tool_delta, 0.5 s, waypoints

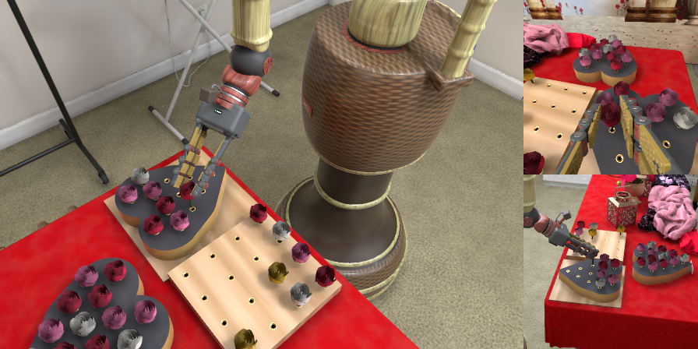R -140 622 508, -44 57 -70, -85 1 53, 30. Camera 747, 0 76 65, 100 0 0

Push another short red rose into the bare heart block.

R476499517501499501497
